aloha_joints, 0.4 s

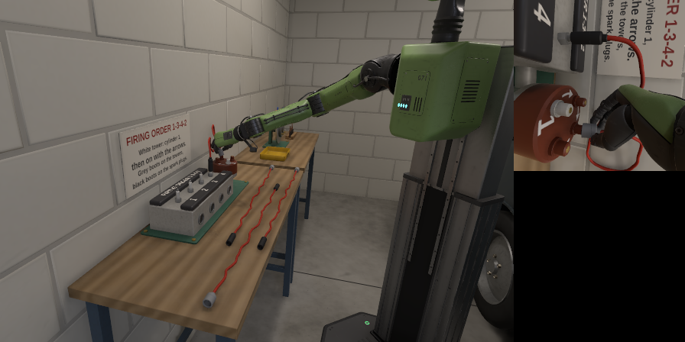R joints -15 68 86 -48 24, 418 -694 166, -9 -81 -59, 99 -14 4, 12, tips 13 30 125, 27 59 127, 8 54 127, -10 43 55. Torso joints 746. Base. Camera 843 577 516, -41 -86 -32, -91 42 3
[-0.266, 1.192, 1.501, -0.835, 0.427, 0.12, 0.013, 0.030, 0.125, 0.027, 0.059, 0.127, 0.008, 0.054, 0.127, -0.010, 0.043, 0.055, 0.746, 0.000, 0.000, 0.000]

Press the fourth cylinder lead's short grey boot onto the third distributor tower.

[-0.267, 1.184, 1.493, -0.820, 0.421, 0.00, 0.018, 0.063, 0.113, 0.021, 0.040, 0.120, 0.005, 0.038, 0.118, -0.010, 0.043, 0.055, 0.746, 0.000, 0.000, 0.000]
